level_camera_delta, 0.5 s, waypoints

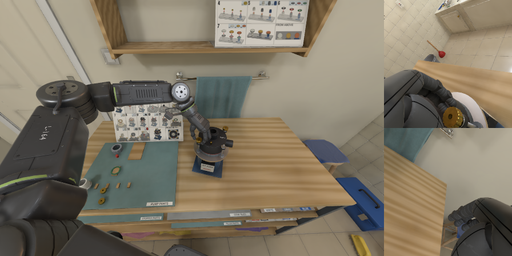R 478 232 146, 0 100 0, 31 0 95, 81, tips 13 -10 103, 18 89 104, 3 90 105, -11 90 102, -24 88 86. L 28 387 360, -2 100 1, -88 -2 48, 25, tips 12 -20 105, 20 -58 105, 5 -58 105, -8 -34 52, -18 -33 47. Base. Head 18 42. Camera 614, 0 67 74, 100 0 0

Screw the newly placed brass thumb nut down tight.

R500500500500500500500 L500499499501367499501t500500500i500500500m500499500r500500503l500500503 B500500500
